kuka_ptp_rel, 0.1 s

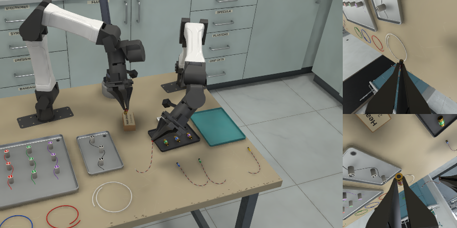R joints 56 -4 109 60 123 90, 280 -70 129, 57 -12 -81, 53 81 25, 10. L joints 29 36 71 36 53 18, 458 -46 114, 13 -75 -64, 44 63 -64, 5. Camera 1390 -555 991, -69 42 -59, 47 88 7

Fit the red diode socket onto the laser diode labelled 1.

R: PTP_REL {A1 -0.59, A2 -0.62, A3 0.52, A4 0.00, A5 0.13, A6 0.00}
R: GRIP(5.4)
L: PTP_REL {A1 1.49, A2 0.31, A3 0.21, A4 -0.22, A5 -2.79, A6 2.23}
L: GRIP(0.0)
